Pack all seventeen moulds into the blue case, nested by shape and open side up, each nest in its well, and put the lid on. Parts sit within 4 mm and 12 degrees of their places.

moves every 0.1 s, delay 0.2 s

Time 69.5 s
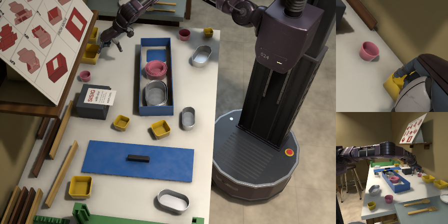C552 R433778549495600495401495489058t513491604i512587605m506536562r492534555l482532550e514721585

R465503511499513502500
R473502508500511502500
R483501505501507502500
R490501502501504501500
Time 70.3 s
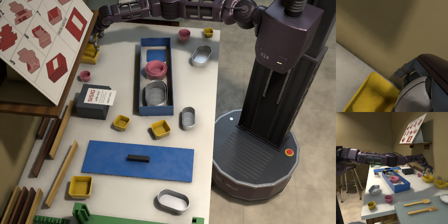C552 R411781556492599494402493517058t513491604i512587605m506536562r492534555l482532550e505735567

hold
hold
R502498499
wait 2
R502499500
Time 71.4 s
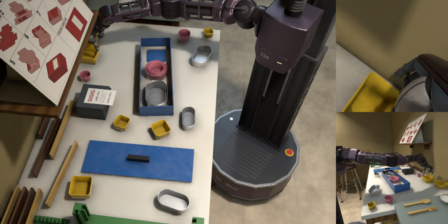C552 R411780556491599495402492517058t513491604i512587605m506536562r492534555l482532550e505734567

Rt499482489i504520488m498555532r497537541l497518534
Rt499485488i504516488m499567516r498569529l492553532
Rt499491491i503509492m500548499r499567506l489570506
Ri502505494m500523494r500541491l494553486
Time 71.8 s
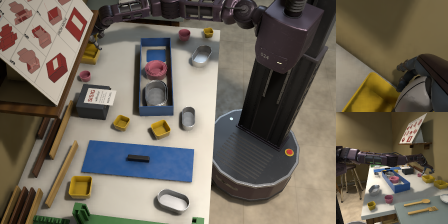C552 R411780556491599495402492517081t512473594i516605596m503586599r490568598l479551585e505734567

Rt501498498m500509496r500516492l499524483
Rl502506493
R501503500l501503496
R501509502500501500500r500501499
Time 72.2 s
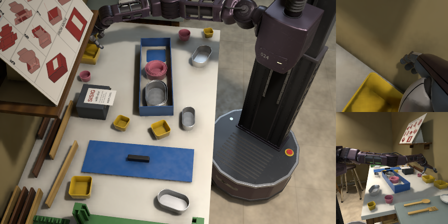C552 R411780556491599495402492517081t512469589i518610590m503610592r489610588l473604572e505734567

R501514502
R502517502
R502516500500500501500
R502511500
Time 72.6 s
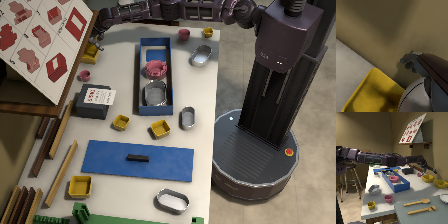C552 R411786557491599495402492517081t513469589i518610590m503610591r489611588l474605569e505737566

R502506500
hold
hold
hold
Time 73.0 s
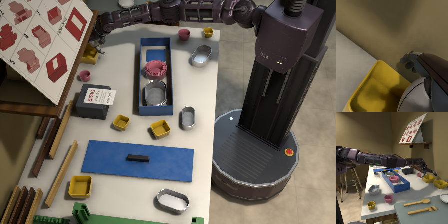C552 R411789557491599495402492517081t513469589i518610590m503610591r489611587l474605569e505738565

R501499499t500506506i500487509m500488509r500488509l503491510
R501500499t500512509
Ri500488509m500488509r500488509l502491509
Rt500507505i500490507m500488507r500489507l500489509
Rt500504503i500489506m500488505r500489506l500490508
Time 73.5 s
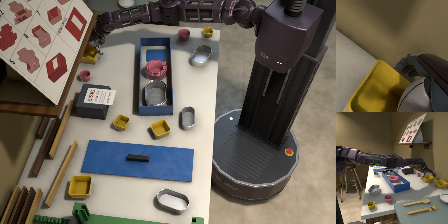C552 R411790557491599494402492517081t513478596i518598599m503599600r489599596l476597579e505739565

Rt500504503i500485505m500487503r500488503l500490506
Rt500504502i500498501m500489501r500488501l501490505
Rt500499499i499500500m500499500r500495500l500497502
Rt500508502i499496501m500500501
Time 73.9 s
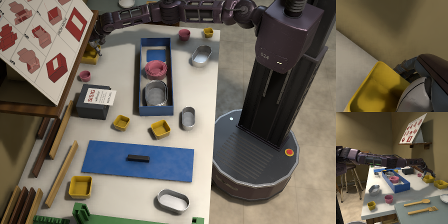C552 R411789557490599495402491517081t513481600i518588604m503585605r489585602l476584588e505738565

Rt499517505i499489503m500497501
Rt500519505i500488503m500494501r500497501
R502498500i500483504m500489500r501493501l500498501
R504494500t498517503i500479505m500487500r501491502l500497502
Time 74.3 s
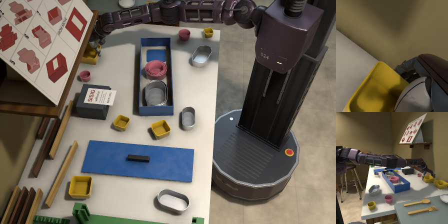C552 R411790557490599495402492517081t514488602i517590604m503586606r489587601l476583588e505739565

R507489500t496516502
R515481500500499500500t494517502
R524475500500498500500
R534472501499497500500
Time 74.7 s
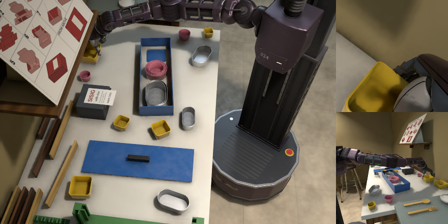C552 R414785557490599495402492517081t516487602i518590604m503586606r489586602l476581589e507735571

R543472500499497500500t493517502m501487499r501493501l501499500
R550477499499496500500e526451535
R553484500499496499500
R555489501499496499500
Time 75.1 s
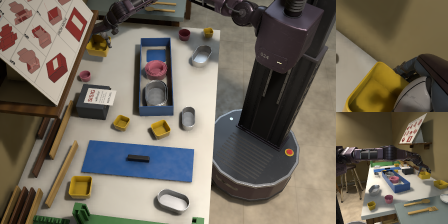C552 R430775557490599494401491512081t515487602i518591604m503586605r489587602l477581589e516716588

R555490501499496499500t493517502i500479504m501486500l499500501
R555491500499496499500
R554492500499496499500
R554495500499495499500
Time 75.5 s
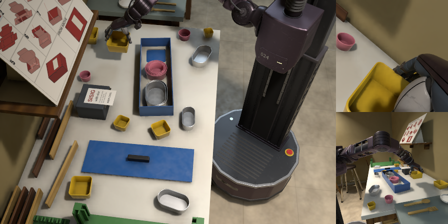C552 R453771558490599492401491507081t513487602i518590604m503587605r489587602l477581589e530701597

R554498500499495499500
R549500499499496499500t495516502r501491502
R543501499499497499500
R534503499500497500500
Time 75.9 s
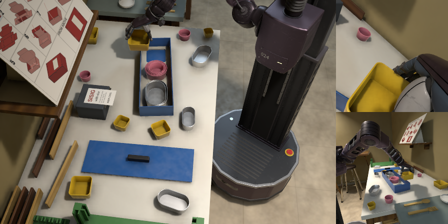C552 R475770558491599490400491501081t513487602i518590604m503587605r489587602l477581589e544694604

R526505499500498500500
R517506499
R510504499500499499500t495515502m501486500r501492502
R505502499
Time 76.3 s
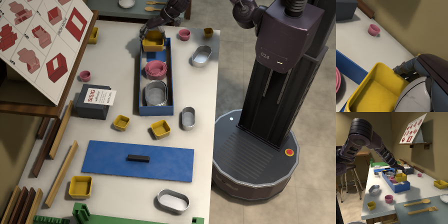C552 R487771558492599490400491498081t513487602i518590604m503587605r489587602l477581589e551695607

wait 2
Rt496514502i499479505r501493501
hold
Ri499477505
R499500499
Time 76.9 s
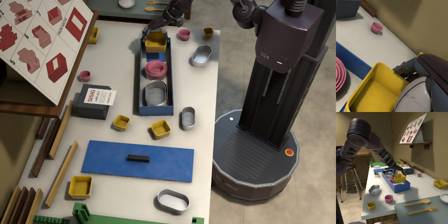C552 R488772558492599490400492498081t513486602i518590604m503586605r490587602l477581589e552695608

Rt496513502i499479504r500492501
hold
R500500498i499476504m501486500
hold
hold
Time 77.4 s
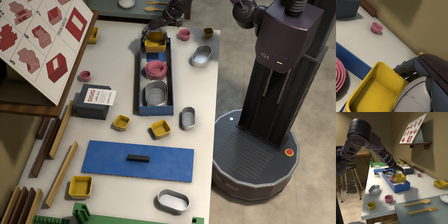C552 R487772558492599490400492498081t514487602i518590604m503586605r489587602l477581589e551695607

R500504499
R501510499500499501500
R500517499
R500522499501499500500
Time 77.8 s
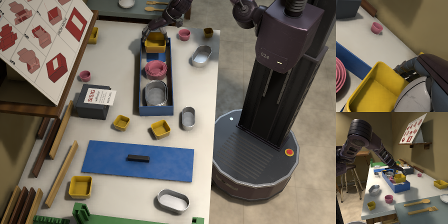C552 R487774558492599489400492497081t514486602i518589604m504586606r489587602l477581589e551697608

R500523499
R501520499
R501515499
R501511499
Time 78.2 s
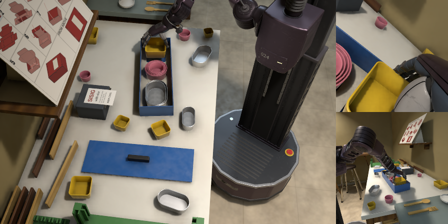C552 R487783558492599490400492496081t514486602i518589604m504586606r489587602l477581589e547704609

R500508499t497514502r501492502l499499500
R500505499
hold
R501500499
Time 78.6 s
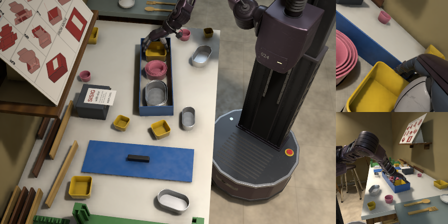C552 R487787558492599490400492496081t514487602i518589604m504586606r489587602l476580589e545707609

hold
hold
Rt498510502i499482504m501489500r501495501
R500499499t498503501i500494502m500496500r500498500
Rt500499500i500501499m500501500r500501500l500501500
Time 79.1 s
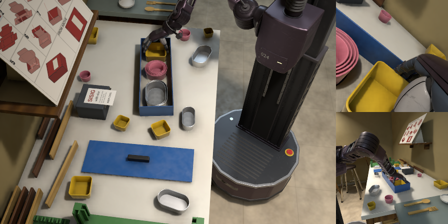C552 R487788558492599490400492496081t515487602i518589604m504586606r490586602l476580589e545707609

Rt499498499i500502498m500503500r500503500
Rt500498499i500504497m500505499r500505499l501502499
Rt499496497i500508495m500508496r500508497l500512493
Rt498498498i500505497r500505497l500513492
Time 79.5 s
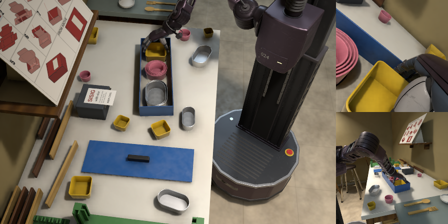C552 R487788558492599490400492496081t515483601i518591602m504589605r489589602l476581589e545707609

Rt498501500i500499501m500503499l500509494
R500498499t498502500m500503499l500502498
R500494499t498502500
R500489499t499501500m500503499l499502499
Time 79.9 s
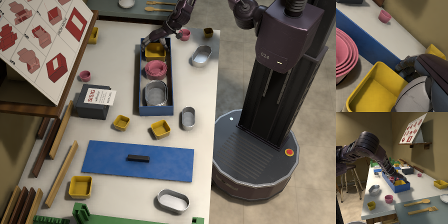C552 R487787558492599490400492496081t514482600i518596600m504593603r489595599l477593582e546707609

R499481499
R497476501t500501501m500501500
R489479505500501500500m500499500l500501499
R480486509501502499500
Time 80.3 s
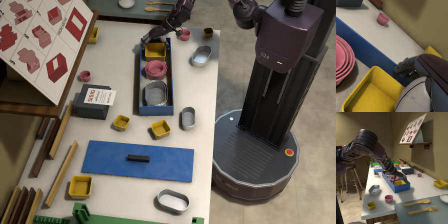C552 R487781559492599490400492496081t512484600i518594601m504596602r489595599l476593582e548701608

R469494515502502499500
R461499519502503499500
R456500523502504498500
R454500524502504498500
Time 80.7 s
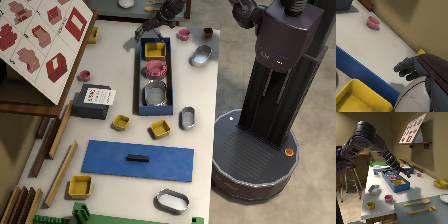C552 R477777564493599492400493499081t512484601i518594601m504595602r489595599l477592583e543696604

R452501524503504499500
R452501524503504499500e468504478
R453503524503504498500e469511479
R454504524502504499500e472524486
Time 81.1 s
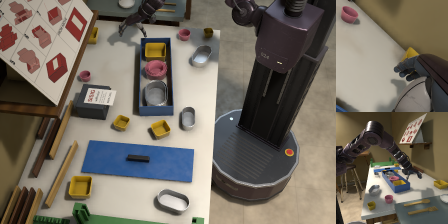C552 R457777574496600495400496504081t512485601i518594601m504595602r489595599l477592583e531695595

R458504522502504499500
R463503520502503499500
R471503515502502499500
R478503511502502499500
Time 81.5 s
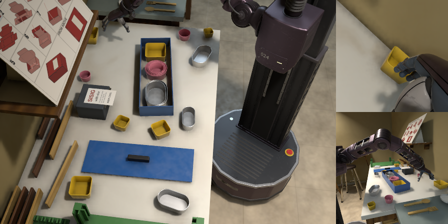C552 R438779585499600498401499510081t512485601i518594601m504595602r489595599l477592583e521707591

R485502508
R491501504
R497500501
hold
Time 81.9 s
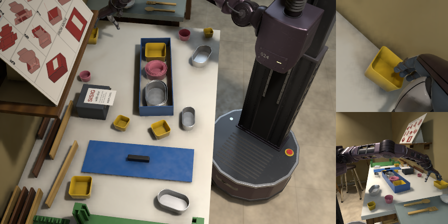C552 R429780590500600499401500512081t512485601i518594601m504595602r489595599l477592583e517716588

hold
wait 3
R502499500
hold
hold
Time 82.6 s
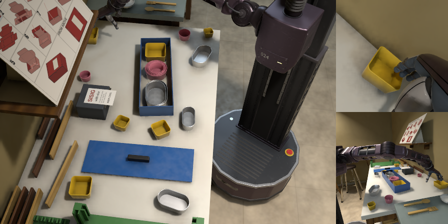C552 R429780590500600500401500512081t512485601i518594601m504595602r489595599l477593582e517716588

hold
Rt504502501i500502499
Rt529521503i501508496m500505499r500502500
Rt549548493i503518489m500517496r499510496l498503498
Rt545571475i504520486m500526490r498514493l494506494
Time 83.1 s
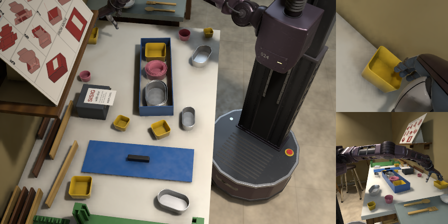C552 R429780590500600500401500512081t522489603i518597600m504596602r489596599l477593582e517716588

Rt513578462i504517485m500524488r497520487l492508493
Rt489557468r497516487l492509490
Rt480531484m500507493l495505494
Rt490508498i500501499m500502498r499504496
